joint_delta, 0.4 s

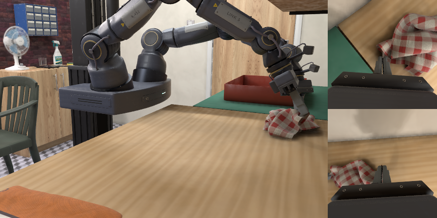R joints -7 60 -2 64 -38 29 27, 728 -146 88, 53 2 -85, 3 -100 0, 3. L joints 6 75 26 47 -38 50 -24, 715 88 22, 26 -27 -93, -67 -74 3, 2. Torso joints 516. Base. Camera 754 -1070 281, -44 87 -22, 89 45 0

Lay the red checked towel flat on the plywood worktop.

R500500500500500500500498 L500468502523506511506498 B500500500
